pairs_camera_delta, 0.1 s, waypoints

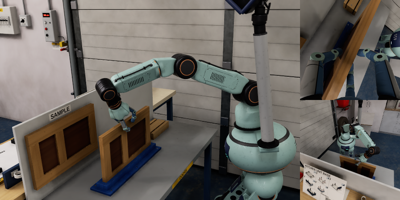R -105 110 1515, 29 60 74, 88 13 -45, 39, tips 0 -30 147, 22 15 146, -22 14 146. Base. Camera 839, -4 -94 -33

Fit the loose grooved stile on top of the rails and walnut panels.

position x=+0 y=-2 z=-1 rotation rx=+0.4 ry=+0.3 rz=+0.5 grip=+7 thumb thumb_x=+0 thumb_y=-4 thumb_z=+0 index index_x=+6 index_y=+2 index_z=+1 middle middle_x=-7 middle_y=+3 middle_z=+1 | base forward=+0 left=+0 turn_left=+0.0
